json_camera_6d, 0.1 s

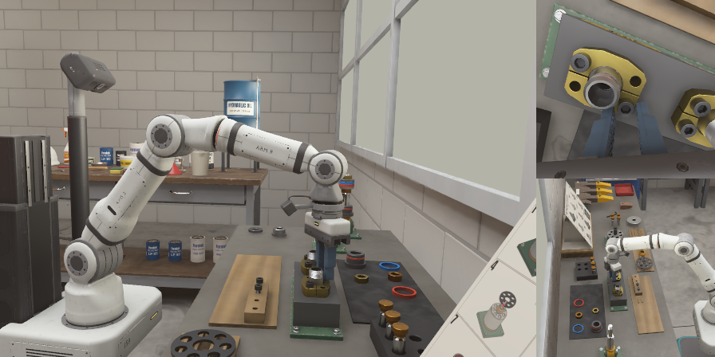R 121 199 879, -1 99 13, -38 -12 92, 21. Base. Camera 397, 2 -99 -13
{"arm": {"position": [0.121, 0.199, 0.879], "rotation": [-0.923, 0.036, -0.383, -0.384, -0.123, 0.915], "gripper": 0.021}, "base": [0.000, 0.000, 0.000]}

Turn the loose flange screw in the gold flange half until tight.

{"arm": {"position": [0.119, 0.198, 0.883], "rotation": [-0.614, 0.093, -0.783, -0.789, -0.093, 0.608], "gripper": 0.021}, "base": [0.000, 0.000, 0.000]}
